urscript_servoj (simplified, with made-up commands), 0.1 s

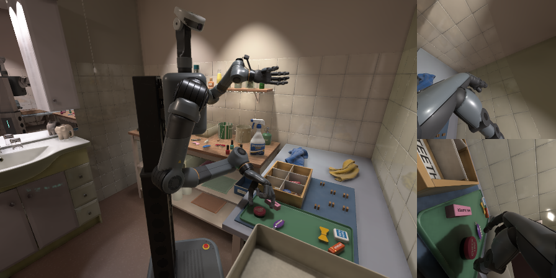R joints -23 16 -38 112 -59 -98 61, 326 -276 65, -19 -58 -79, 80 -56 22, 40, tips 17 8 124, 27 85 125, 6 44 75, -13 40 66. L joints 39 62 -10 137 -146 64 -21, 532 66 568, 59 -79 14, -79 -54 30, 96, tips 17 13 122, 29 -106 123, 6 -107 125, -18 -107 121. Torso joints 763. Base. Camera 32 -875 552, 13 94 -32, 99 -14 -1
right: servoj([-0.4027, 0.2875, -0.6675, 1.9558, -1.0301, -1.7024, 1.0561])
right: rq_move(148)
right: set_thumb([0.017, 0.008, 0.124])
right: set_index([0.027, 0.085, 0.125])
right: set_middle([0.006, 0.044, 0.075])
right: set_ring([-0.013, 0.040, 0.066])
left: servoj([0.6815, 1.0890, -0.1720, 2.3955, -2.5564, 1.1138, -0.3719])
left: rq_move(0)
left: set_thumb([0.017, 0.013, 0.122])
left: set_index([0.029, -0.106, 0.123])
left: set_middle([0.006, -0.107, 0.125])
left: set_ring([-0.018, -0.107, 0.121])
set_torso([0.763])
set_base([0.000, 0.000, 0.0000])

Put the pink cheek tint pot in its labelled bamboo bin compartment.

right: servoj([-0.4038, 0.2884, -0.6674, 1.9539, -1.0295, -1.6997, 1.0585])
right: rq_move(149)
right: set_thumb([0.017, 0.007, 0.123])
right: set_index([0.028, 0.085, 0.125])
set_base([0.000, 0.000, -0.0002])
